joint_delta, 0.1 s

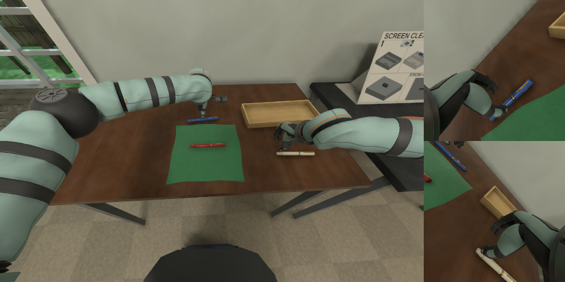R joints 84 87 -76 131 72 -74 99, 499 -254 55, 0 1 -100, 100 -2 0, 36, tips 13 15 104, 18 64 105, 3 63 105. L joints 102 31 -83 72 82 -83 102, 671 21 54, -1 0 -100, -99 -12 1, 36, tips 13 -14 104, 18 -63 105, 4 -64 105. Torso joints 152. Base. Head -2 38. Camera 208 -5 454, 61 -2 -79, -3 -100 1

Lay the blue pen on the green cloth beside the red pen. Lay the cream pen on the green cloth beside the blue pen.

R463582506495488590414500t500499500i500499500m500500501 L495471497461487509501501t500500500i500500500m500500500 B500500500 E499500
